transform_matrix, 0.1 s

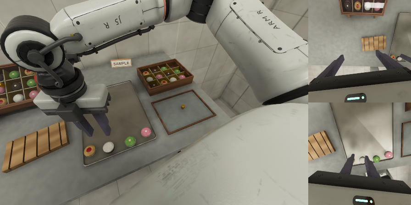R 376 -2 71, 0 0 -100, -51 -86 0, 41. L 484 290 202, 0 0 -100, 0 -100 0, 128. Head -33 49. Camera 135 -43 409, 55 -36 -76, -55 -84 0
right matrix: 0.861 -0.509 -0.001 0.376 -0.509 -0.861 -0.003 -0.002 0.000 0.003 -1.000 0.071; gripper: 0.041
left matrix: 1.000 0.001 0.000 0.484 0.001 -1.000 0.000 0.290 0.000 0.000 -1.000 0.202; gripper: 0.128
head: -0.583 0.858

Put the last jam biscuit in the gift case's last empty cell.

right matrix: 0.902 -0.432 0.004 0.363 -0.432 -0.902 0.005 0.038 0.001 -0.006 -1.000 0.067
left matrix: 1.000 -0.001 0.000 0.484 -0.001 -1.000 -0.001 0.290 0.000 0.001 -1.000 0.202
